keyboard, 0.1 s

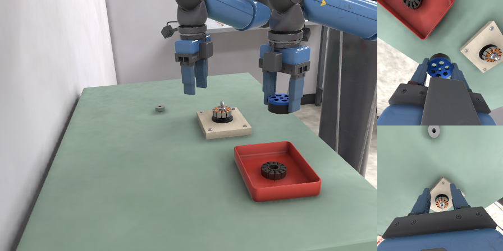R 2 283 887, 1 100 0, 53 0 85, 49. L 187 284 744, 0 100 0, -62 0 79, 57. Base. Camera 376, -2 40 91, 100 6 0

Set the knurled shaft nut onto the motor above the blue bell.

R> a12 f2 w9 q4 L> a19 r2 w15 x10
